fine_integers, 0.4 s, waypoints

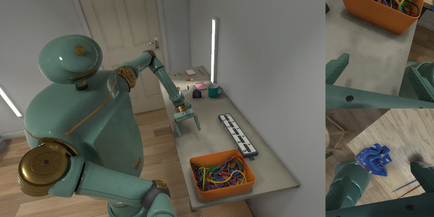R 388 -418 207, 0 0 -100, 0 -100 0, 110. L 323 309 113, 39 -58 -71, -83 -56 0, 110. Base. Camera 453 -424 839, -28 76 -59, 96 24 -14
38753,-41772,20671,-31415,2,7,11000,32276,30855,11278,23125,-12283,9473,11000,0,0,0

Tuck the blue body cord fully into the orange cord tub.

done
